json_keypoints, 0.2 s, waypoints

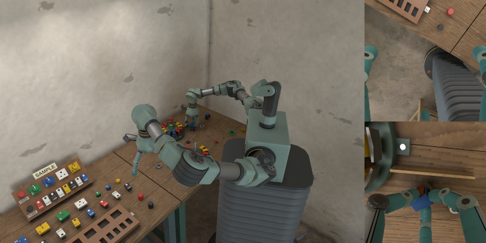R 470 -545 44, 0 0 -100, -82 -58 0, 18, tips 0 -19 146, 13 7 145, -15 10 146. L 490 261 381, 0 0 -100, 50 -86 0, 142, tips 0 82 147, 71 -41 147, -71 -41 147. Base. Camera 144 1078 1159, 20 -81 -55, -97 -23 -2
{"right": {"points": [470.3, -544.7, 164.3, 485.6, -534.0, 44.3, 454.4, -556.1, 44.4], "thumb": [0.0, -18.8, 146.0], "index": [12.5, 6.8, 145.1], "middle": [-15.3, 9.9, 146.2]}, "left": {"points": [489.7, 261.4, 500.6, 530.3, 191.0, 380.8, 448.7, 331.0, 380.5], "thumb": [0.0, 82.0, 146.6], "index": [71.1, -41.0, 146.5], "middle": [-71.1, -41.0, 146.5]}, "base": [0.0, 0.0, 0.000]}

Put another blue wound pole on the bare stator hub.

{"right": {"points": [470.5, -544.4, 169.0, 479.8, -538.0, 48.9, 460.8, -551.5, 49.0], "thumb": [0.0, -11.6, 142.8], "index": [6.0, 3.0, 141.2], "middle": [-6.3, 1.8, 141.2]}, "left": {"points": [489.8, 261.4, 500.6, 530.4, 190.9, 380.8, 448.8, 330.9, 380.4]}, "base": [0.0, 0.1, 0.000]}
